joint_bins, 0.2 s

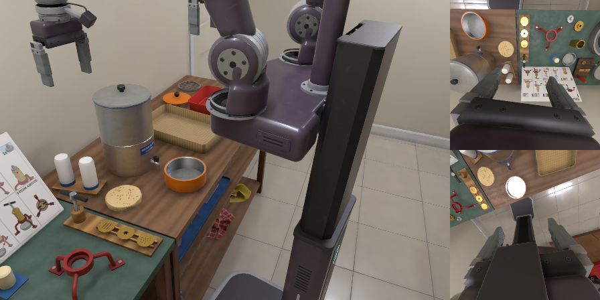R joints -19 -3 11 116 0 55 19, 335 -97 1321, 0 0 -100, 0 -100 0, 94. L joints 17 20 11 95 0 54 -18, 445 308 1273, 0 0 -100, 0 100 0, 94. Torso joints 938. Base. Camera -269 783 1579, 43 -72 -54, -85 -53 3

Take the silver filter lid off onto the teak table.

129 127 128 129 128 127 127 255 127 127 128 129 128 128 129 255 128 128 128 128
